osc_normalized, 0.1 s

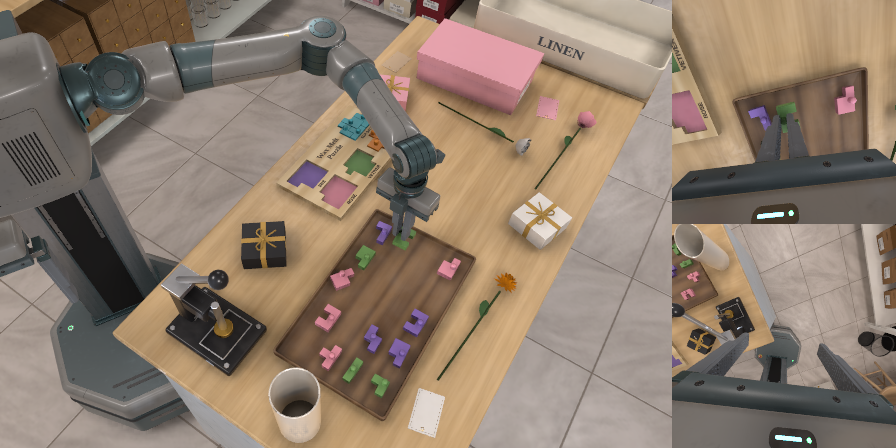R 520 1 402, 0 0 -100, 0 -100 0, 128. L 458 706 59, 0 0 -100, 90 44 0, 12. Base. Camera 1048 244 1142, -51 25 -82, 45 89 0

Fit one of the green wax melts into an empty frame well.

[0.000, 0.000, 0.000, 0.000, 0.000, 0.000, -1.00, -0.020, 0.005, 0.065, 0.000, -0.001, -0.182, 0.89, 0.000, 0.000, 0.000]
